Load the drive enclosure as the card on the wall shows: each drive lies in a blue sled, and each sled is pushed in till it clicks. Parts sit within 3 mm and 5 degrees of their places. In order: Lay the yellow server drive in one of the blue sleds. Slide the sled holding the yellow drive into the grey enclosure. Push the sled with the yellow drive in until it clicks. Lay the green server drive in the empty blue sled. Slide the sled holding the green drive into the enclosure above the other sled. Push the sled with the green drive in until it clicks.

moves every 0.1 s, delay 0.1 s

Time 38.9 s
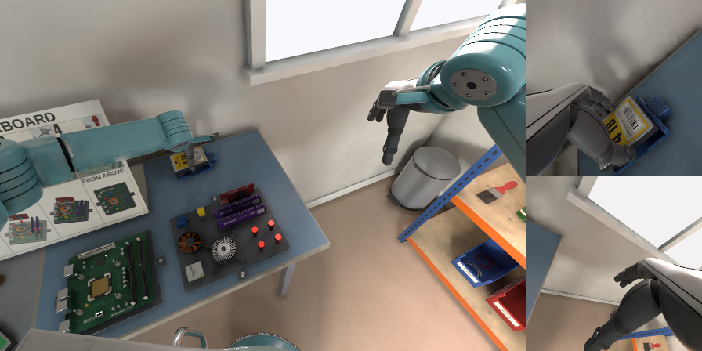C552 R554573336500600500509500600096t515488623i521606624m504606625e604565279 L442631374498600499543500410064t515492624i521413625m504412625e406561300 E506552

L502504500
L502504500
L501505500
L501505501
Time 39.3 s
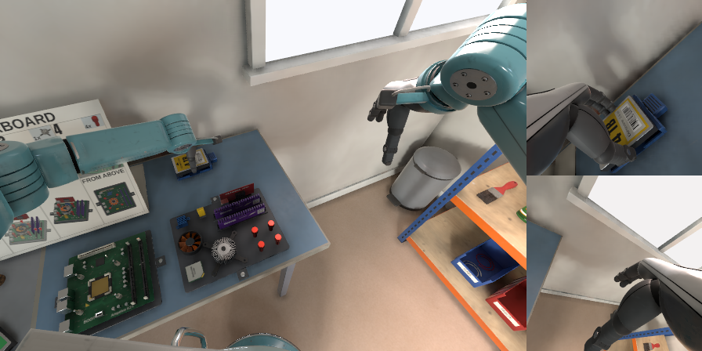C552 R554573336500600500509500600096t515488623i521606624m504606625e604565279 L443633374498600499543500410064t515492624i521413625m504412625e407562301 E506552

L501505501
L500504500
L500505500
L500505500
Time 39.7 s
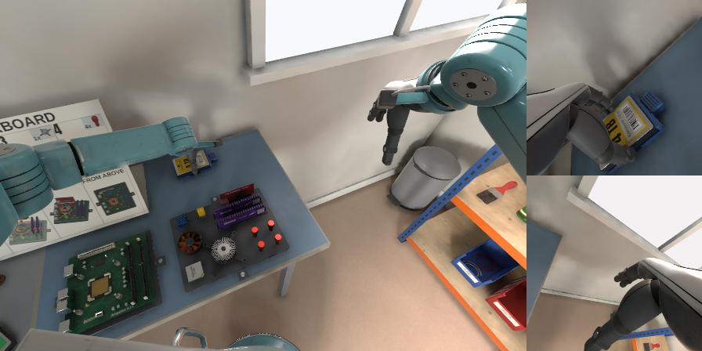C552 R554573336500600500509500600096t515488623i521606624m504606625e604564279 L443636374498600499543500410064t515492624i521413625m504412625e408563300 E506552

hold
Lt501469495
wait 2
L500501500t500484499i500510500m500506500
Lt501500500i500501500m500501500
Lt500501500i500499500m500499500
Lt500501500i500498500m500498500
